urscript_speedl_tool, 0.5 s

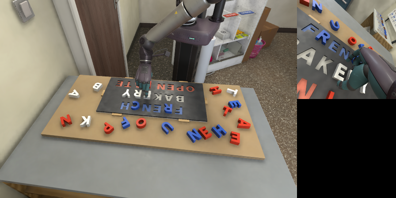R -16 612 668, 0 100 0, -14 0 -99, 41, tips 15 8 124, 15 85 126, 7 43 73, -10 41 62, -21 39 57. Base. Camera 682, -1 71 70, 100 2 0

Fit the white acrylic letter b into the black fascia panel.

speedl(in_tool([0.002, 0.000, 0.000, 0.00, 0.00, 0.00]), a=5)
rq_move(145)
set_thumb([0.000, 0.000, 0.000])
set_index([0.000, 0.000, 0.000])
set_middle([0.000, 0.000, 0.000])
set_ring([0.000, -0.001, 0.006])
set_little([-0.001, 0.000, 0.003])
set_base([0.002, -0.008, 0.000])
